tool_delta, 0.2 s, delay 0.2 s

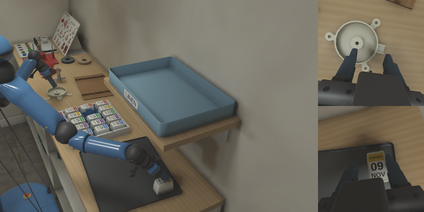R 80 1040 1058, 58 76 31, 47 0 -88, 57. L -634 1030 1823, 34 92 20, 51 0 -86, 55. Base. Camera 1141, 3 54 84, 100 -6 0

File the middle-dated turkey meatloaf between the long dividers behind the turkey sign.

R504510504499500500500 L500500500
